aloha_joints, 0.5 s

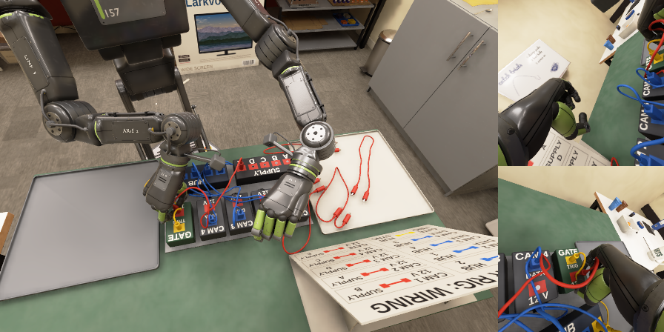R joints 43 4 -52 80 -2 -112 98, 527 -79 66, 1 2 -100, 54 -84 -2, 1, tips 17 35 106, 18 58 109, 6 45 63, -10 43 56, -22 42 51. L joints 63 18 -56 40 118 -43 -88, 704 75 147, 41 -36 -84, -29 82 -49, 13, tips 17 -27 107, 17 -67 108, 6 -43 75, -10 -40 66, -21 -39 60. Torso joints 431. Base. Camera 812 -50 625, -48 29 -82, 46 89 5
[1.104, 0.309, -0.977, 0.696, 2.054, -0.757, -1.529, 0.13, 0.017, -0.027, 0.107, 0.017, -0.067, 0.108, 0.006, -0.043, 0.075, -0.010, -0.040, 0.066, -0.021, -0.039, 0.060, 0.751, 0.063, -0.904, 1.394, -0.030, -1.952, 1.702, 0.01, 0.017, 0.035, 0.106, 0.018, 0.058, 0.109, 0.006, 0.045, 0.063, -0.010, 0.043, 0.056, -0.022, 0.042, 0.051, 0.431, 0.000, 0.000, 0.000]

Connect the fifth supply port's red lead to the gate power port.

[1.104, 0.308, -0.977, 0.693, 2.054, -0.758, -1.531, 0.14, 0.017, -0.027, 0.107, 0.017, -0.067, 0.108, 0.006, -0.043, 0.075, -0.010, -0.040, 0.067, -0.021, -0.039, 0.060, 0.748, 0.063, -0.905, 1.389, -0.031, -1.946, 1.704, 0.00, 0.019, 0.050, 0.097, 0.021, 0.042, 0.098, 0.006, 0.045, 0.062, -0.010, 0.043, 0.056, -0.021, 0.042, 0.051, 0.431, 0.000, 0.000, 0.000]
